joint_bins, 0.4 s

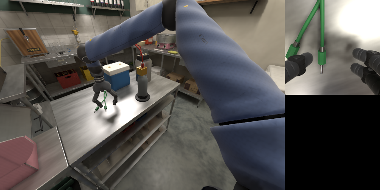R joints 120 3 -117 95 -66 33 -100, 697 129 875, -11 -6 -99, 17 -98 4, 71, tips 0 -47 175, 15 46 177, -15 46 177. Torso joints 512. Base. Camera 142 -19 1341, 78 -16 -60, -20 -98 0

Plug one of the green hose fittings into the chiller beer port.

125 128 125 129 132 125 130 117 128 128 128 128 128 128 128 128 128 128 128 128 128
